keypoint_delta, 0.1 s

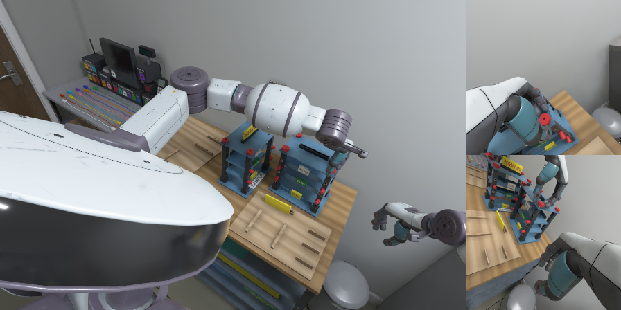R 522 693 415, 0 100 1, -3 -1 100, 31, tips 22 32 153, 33 84 154, 9 83 154. L 395 617 629, 0 100 -2, -66 -1 -75, 35, tips 21 -30 154, 34 -85 155, 9 -85 155. Base. Camera 890, 3 67 74, 100 -5 0

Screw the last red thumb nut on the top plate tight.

R500500500501500504501500495t500500500i500500500m500500500 L502500498519501488478500520t500500500i501500500 B500500500
